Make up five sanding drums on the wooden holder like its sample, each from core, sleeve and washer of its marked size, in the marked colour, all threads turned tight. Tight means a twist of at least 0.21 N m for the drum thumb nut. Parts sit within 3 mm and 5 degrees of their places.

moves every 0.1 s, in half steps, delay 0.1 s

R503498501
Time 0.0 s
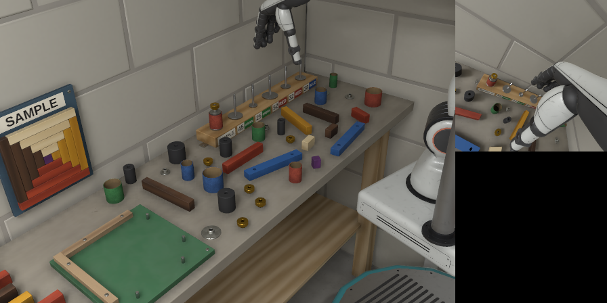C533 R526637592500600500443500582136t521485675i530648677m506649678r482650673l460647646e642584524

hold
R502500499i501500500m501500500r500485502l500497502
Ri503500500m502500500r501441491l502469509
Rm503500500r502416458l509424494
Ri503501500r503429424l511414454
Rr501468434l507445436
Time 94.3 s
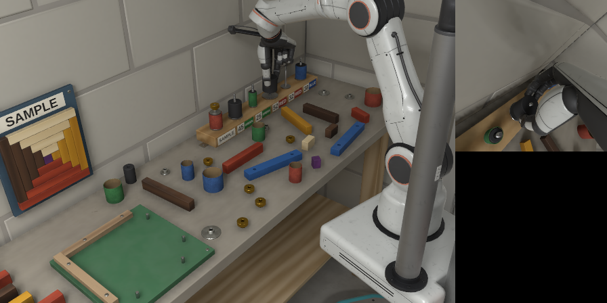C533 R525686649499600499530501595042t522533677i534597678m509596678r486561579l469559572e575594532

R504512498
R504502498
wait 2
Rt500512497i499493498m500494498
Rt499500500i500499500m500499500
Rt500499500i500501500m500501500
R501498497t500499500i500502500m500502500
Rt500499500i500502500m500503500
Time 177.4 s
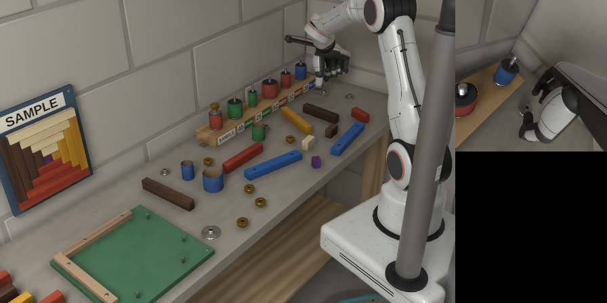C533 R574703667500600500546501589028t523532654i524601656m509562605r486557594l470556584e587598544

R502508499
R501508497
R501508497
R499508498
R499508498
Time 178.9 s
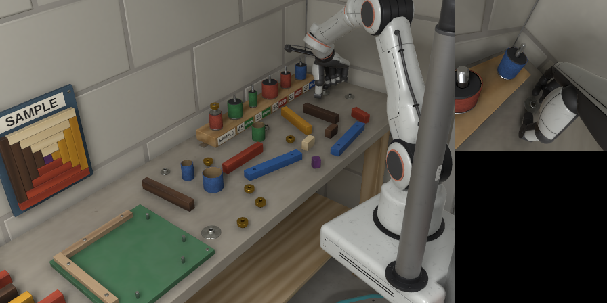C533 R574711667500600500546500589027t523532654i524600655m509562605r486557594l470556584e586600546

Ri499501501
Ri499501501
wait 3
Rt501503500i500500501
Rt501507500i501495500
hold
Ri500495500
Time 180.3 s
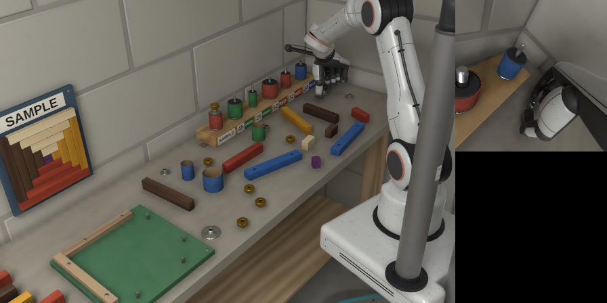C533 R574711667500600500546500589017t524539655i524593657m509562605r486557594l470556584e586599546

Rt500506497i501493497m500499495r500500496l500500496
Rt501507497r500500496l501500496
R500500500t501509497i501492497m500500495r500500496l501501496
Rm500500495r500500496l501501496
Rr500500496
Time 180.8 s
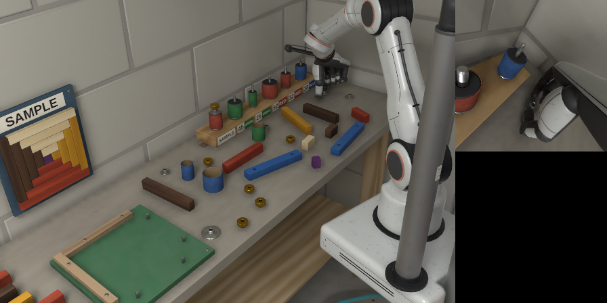C533 R574711667500600500546500589017t524539654i524593656m509561600r486557589l470556580e586600546

R501500497m500500496r500501496l500501497
Rm500500496r500501496l500501497
hold
Rm500501496r499501496l500501497
hold
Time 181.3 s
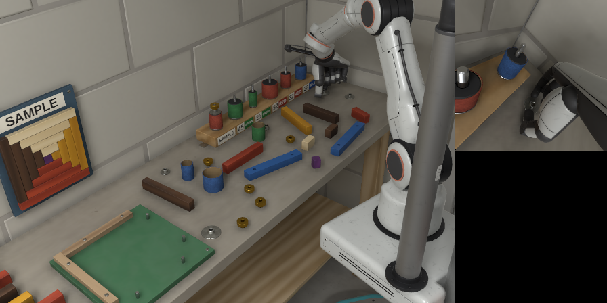C533 R574711667500600500546500589017t524539654i524593656m509561593r486558583l470558575e586600546

hold
R501490497m500502498r500502499l500501499
R501484497
R495476493
R489472485r499502499
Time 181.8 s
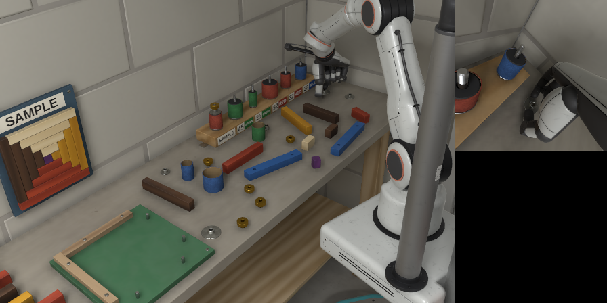C533 R574710667500600500546501589018t524539654i524593656m509564589r486560580l469560572e586599546

R479470472
R470474460500498500500
R457470449500496500500
R445464436499496498500
R429458424499494498500
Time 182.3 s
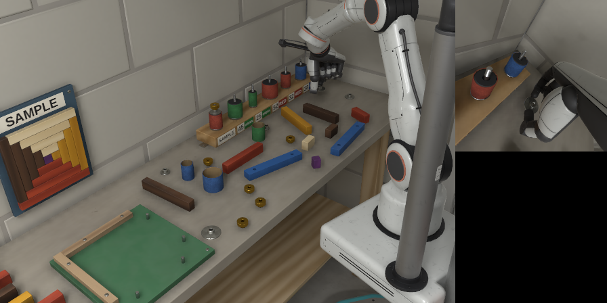C533 R567703659500600500545500589018t524539654i524593656m509564589r485561579l469560572e586594538

R420456418498494501500
R413454422498492501500
R408456426498492501500
R402456433496492502500
R398456437496492500500
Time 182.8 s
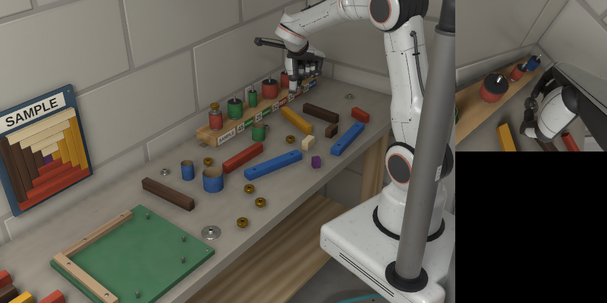C533 R545691638500600502540498592018t524539654i524593656m509564589r485561579l469560572e584588522

R394458445496492500500
R390460449496490502500
R393464456496492502500
R402470463496494502500
R416480470
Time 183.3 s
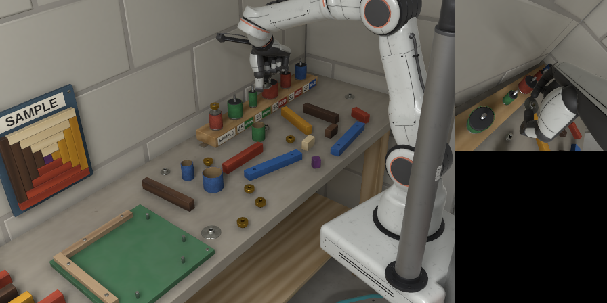C533 R516680623501600501533499594018t524539654i524593656m509564589r485561579l469560572e578588518

R429490476499496503500
R452502483
R469508489
R487506495
hold
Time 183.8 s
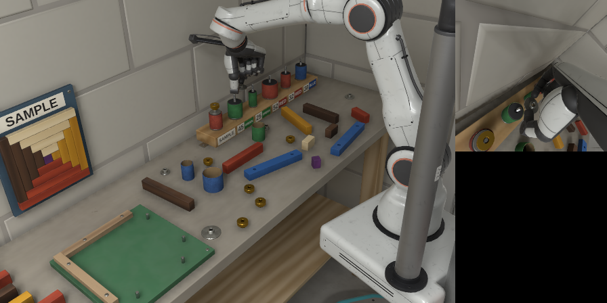C533 R498678618501600501531499595018t524539654i524593656m509564589r485561579l469560572e570591520

hold
hold
hold
hold
R499498498
R495500498
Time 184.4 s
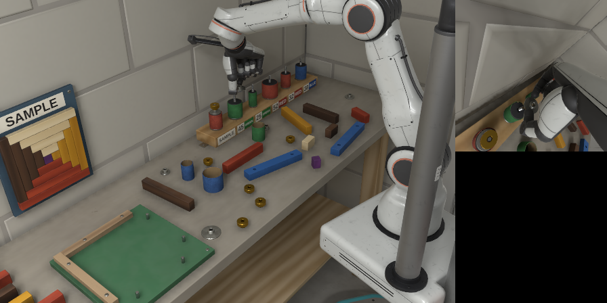C533 R498679617500600500531500595018t524539654i524593656m509564589r485561579l469560572e570591520

R492500497
R491500495
R493500494
R494502496
R495502498
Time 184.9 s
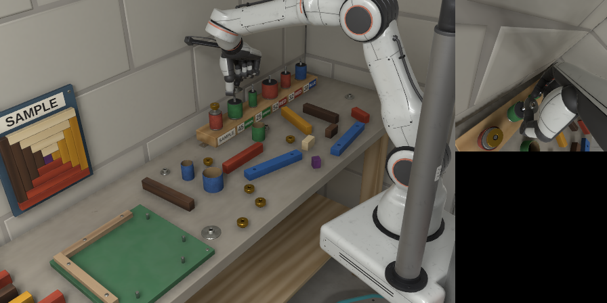C533 R495679617500600500531500595018t524539654i524593656m509564589r485561579l469560572e569592520

R497504499
R499508498
R502510499
R502508499
R502508499
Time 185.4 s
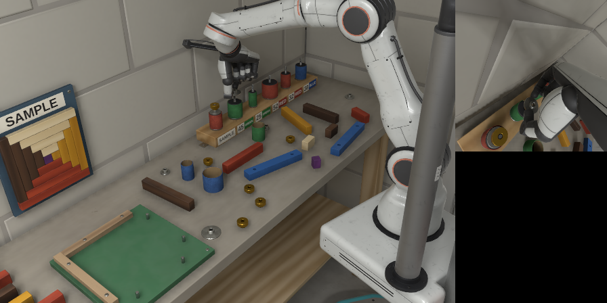C533 R494682616500600500531500595018t524539654i524593656m509564589r485561579l469560572e568592521

R502510499
R504514498
R504512500
R504508500
R504508498
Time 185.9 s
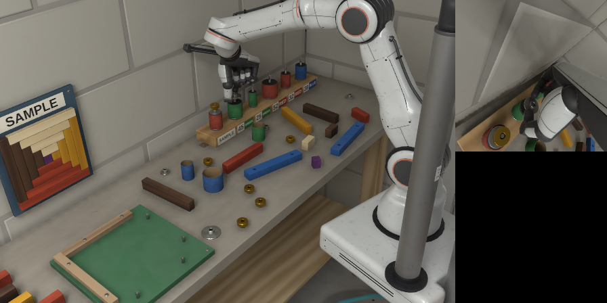C533 R494685616500600500531500595018t524539654i524592656m509564589r485561579l469560572e567593521

R502508499
R502510499
R502510499
R503508501
R504506500
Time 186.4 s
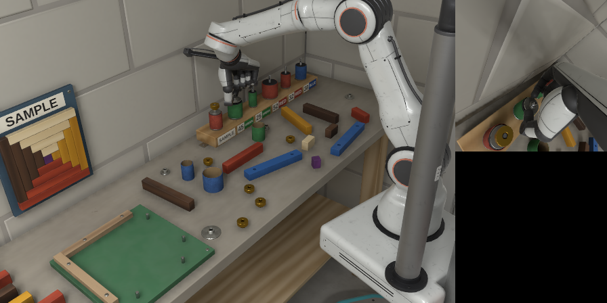C533 R494688616500600500531500595018t524539654i524592656m509564589r485561579l469560572e566593522

R504506500
hold
hold
R502498499
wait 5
Rt501505499i501496499
Rt500499500i500499500
Ri500501500
Rt500498500i500502500
Rt500497500i500503500
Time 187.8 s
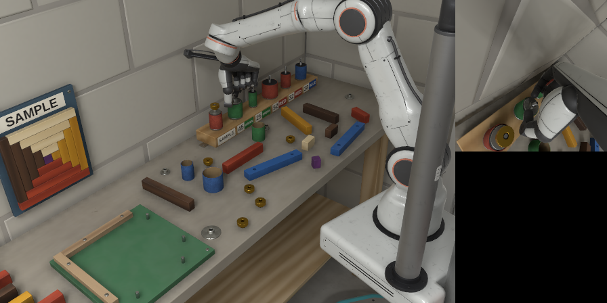C533 R494689616500600500531500595019t524538655i524592656m509564589r485561579l469560572e566593522

R504498498i499504500m500499502r500499501l500499501
Rt499498500
Rm500499503r500499502l500499502
Rm500499508r500499502l502497504
Rt500501500m500498510r500498509l502497505
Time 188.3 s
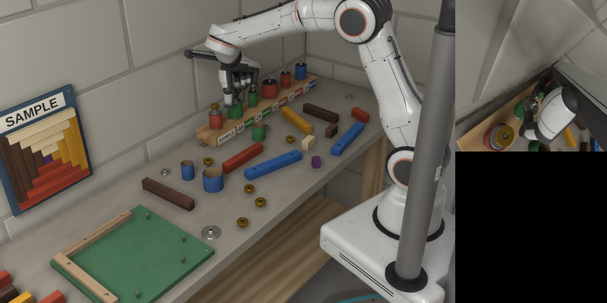C533 R494689616500600500531500595024t524535655i524597656m509563591r486560581l468559574e566593522

Rm500499510r500500506l502497506
Rm500500507r500499504l501499507
Rr500500503
Rm500500503l500501504
Rr500500503l500500502
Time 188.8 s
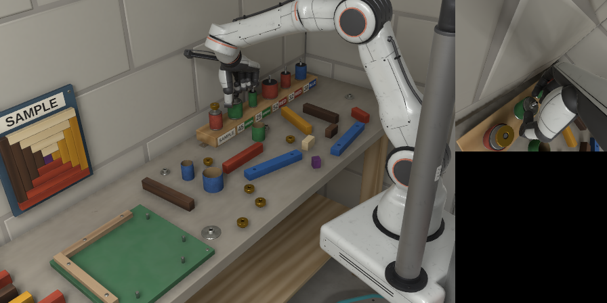C533 R494689616500600500531500595022t524536655i524597656m509562604r486558589l470555583e566593522

R504490498r500500503
R506476500500502500500
R516474496500506500500r500499502
R529486492500514500500
R540498487500524500500
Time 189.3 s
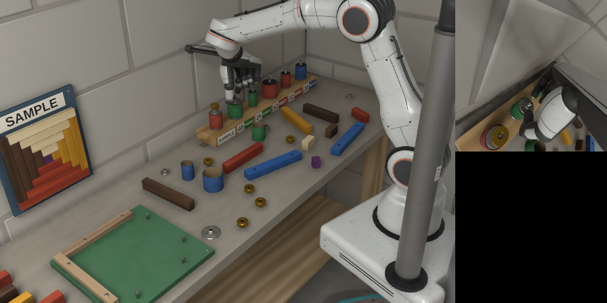C533 R496685616500600500534500594022t524536655i524597656m509561605r486558593l469555584e568592521

R547504487500532500500
R548508486499540498500
R550510485499544498500
R548514484497546499500
R547520487497548499500
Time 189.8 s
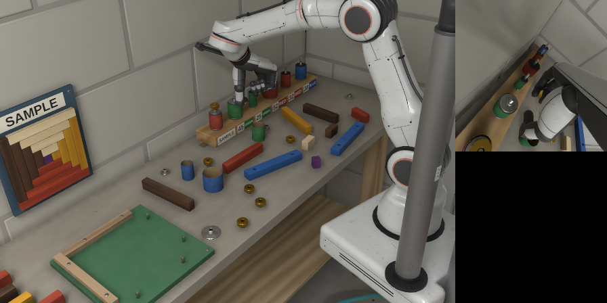C533 R509687612499600501564500576022t524536655i524597656m509561605r486557594l469555584e569592520

R539526490499544498500
R533532491499540498500
R525536492499534498500
R519538494499528498500
R511532495499520498500
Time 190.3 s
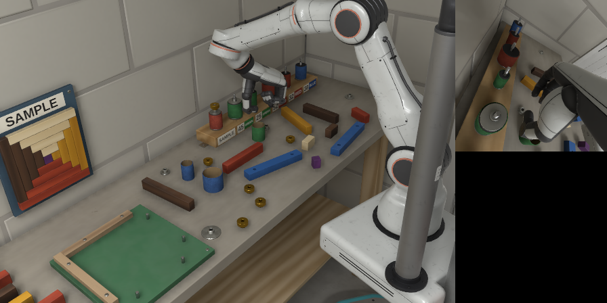C533 R517696609499600501588500547022t524536655i524597656m509561605r486557594l469555584e565595525

R506524498497514499500
R504514498498508501500
R504506498
R502500499500500500500
R502498499
hold
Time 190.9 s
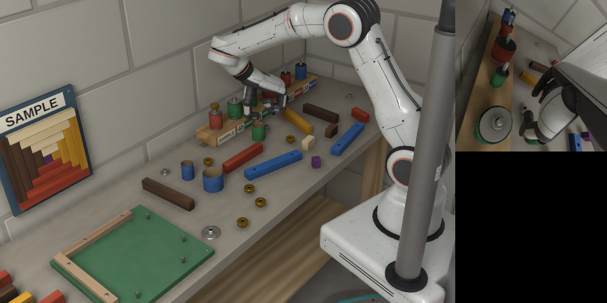C533 R518700609500600500592500538022t524536655i524597656m509561605r486557594l469555584e562598528

R504500498t501505500i501495500
R504504498
R504506500
R504508498t500501499m500500499
R504508498t500499500m500501500
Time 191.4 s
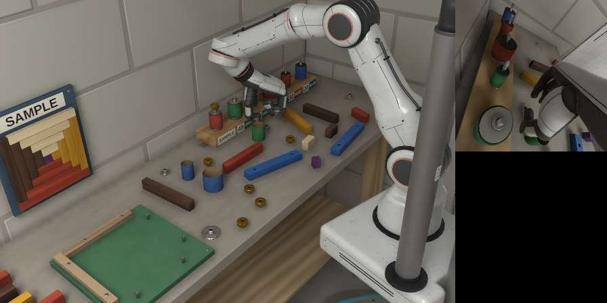C533 R519702609500600500592500538015t525540655i525592656m509561605r486557594l469555584e562598529

R504508498i500499500
R502510499t500502499i500495499m500500498r500500498l501501498
R502510499t500501500i500499500m500499500r500499500l501500500
R502508499t500501500i500501500m500500501r500500501
R502508499
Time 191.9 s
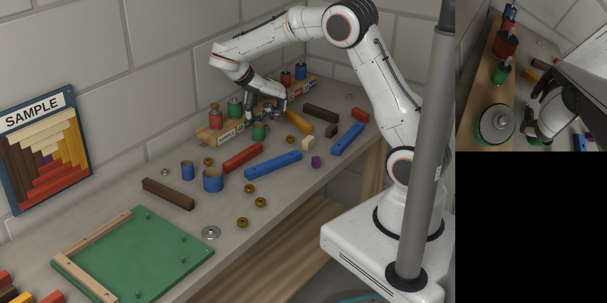C533 R519705609500600500592500538013t525541654i525590656m509561604r486557593l470555584e561598529

R502508499
R502508499
R502508499
R502510499
R502510499
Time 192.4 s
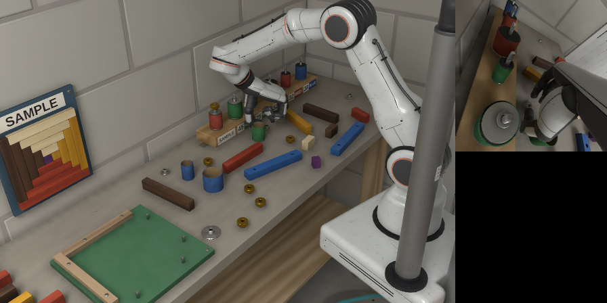C533 R519708609500600500592500538015t525541654i525592656m509562606r486557594l470555584e560599530

R504508498
R504508498
R502508499
R502508499
R502508499
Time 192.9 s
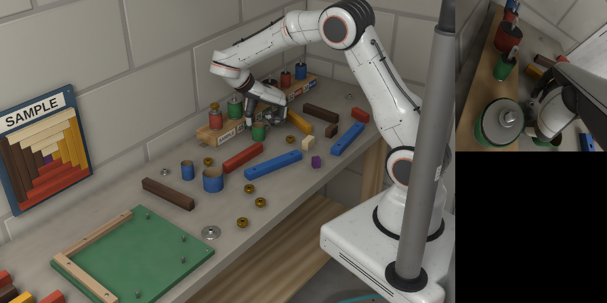C533 R519710609500600500592500538015t525541654i525592656m509562606r486557594l470555584e560600530

R502510499
R502510499
R502496499t500501500
R502496499t500504499i500498500m500500498r500500498l500501499
Rt500507498i500495498m500499495r500500496l501500496
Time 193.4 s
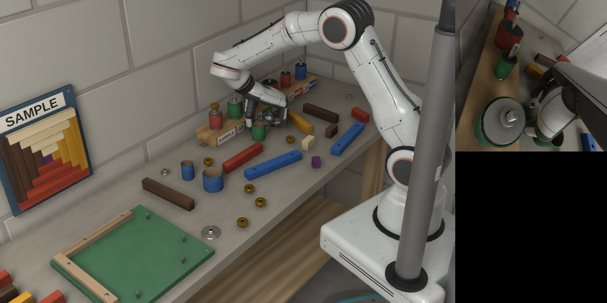C533 R519711609500600500592500538015t524541654i525592656m509562606r486557594l470555584e559600531

Rt501508498i501493498r500500496l501501496
Rm500500495r500500496l501501496
Ri500497499m500500495r500500496l501501496
Rt499492503i499506503m500500503r500500503l500500503
Rm500499505r500500503l500499502
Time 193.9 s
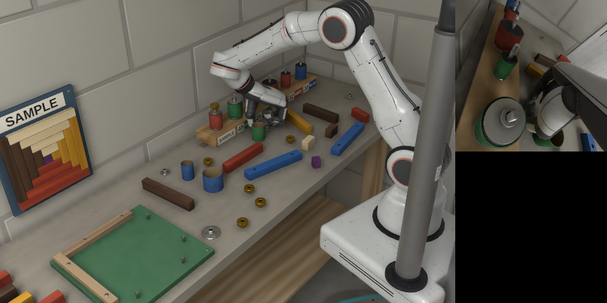C533 R519711609500600500592500538002t525550652i526585654m509562598r486557588l470556579e559600531

Rm500499505r500500503
Rm500500503r500500503l500500503
Rt500508500i500496501m500501503l500500503
hold
Rt500506499i500495500
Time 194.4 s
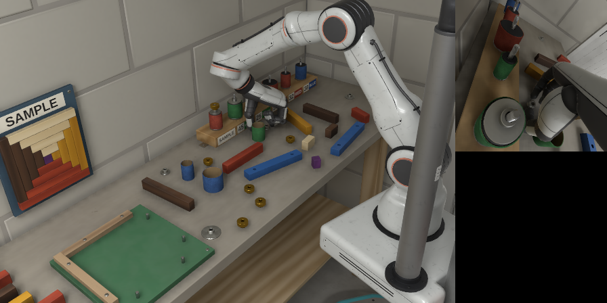C533 R519711609500600500592500538009t524545655i525589657m509561605r486557594l470556584e559600531

Rt500502500i500495500
Rt500501500i500495500
Ri500495500
Rt500500499i500498499m500500499r500500499
Rt501503497i501496497m500500496r500501496l501500497
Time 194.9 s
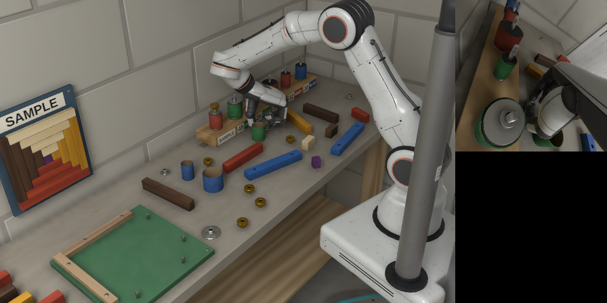C533 R519711609500600500592500538003t524548655i525584657m509561606r486557594l470556584e559600531

Rt501507496i501494496m500499495r500500496l501501496
Rm500500495r500500496
Rt501508496i501492497m500500495r500500496l501501496
R502500499m500500495r500500496
Rt501508497m500500496r499501496l501501497
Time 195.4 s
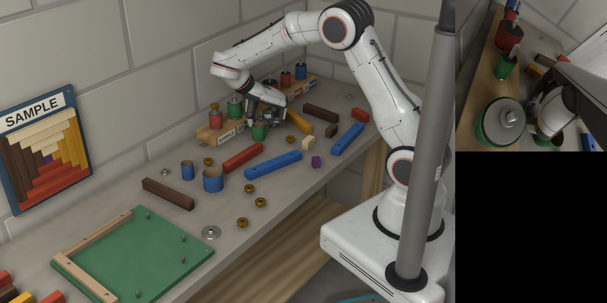C533 R519711609500600500592500538003t524548654i525584656m509561598r486557588l470557579e559600531

Rm500500496r499501496l500501497
Rm500500496r499501496l500501497
Rm500500496r500501496l500501497
hold
Rm500502498r500502498l500501498
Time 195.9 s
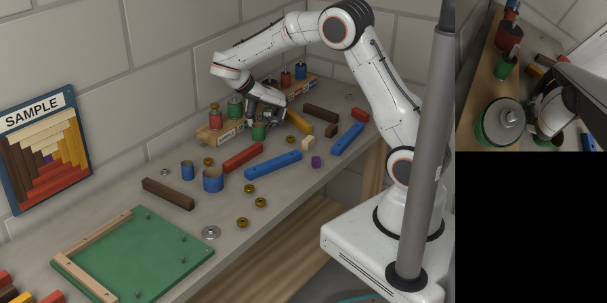C533 R519711609500600500592500538003t524548654i525584656m509561592r486558582l469559574e559600531

hold
hold
Rm500501499r499502498l500500499
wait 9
R502490499
R502482499
R502474499500498500500
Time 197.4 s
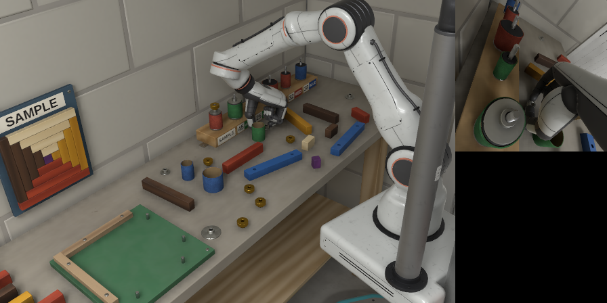C533 R519711609500600500592500538005t524548655i525583656m509564589r485561579l468559572e560600531

R501470502500494500500
R500464504500490500500
R499460509500484500500
R498454516500476500500
R497450523500468500500
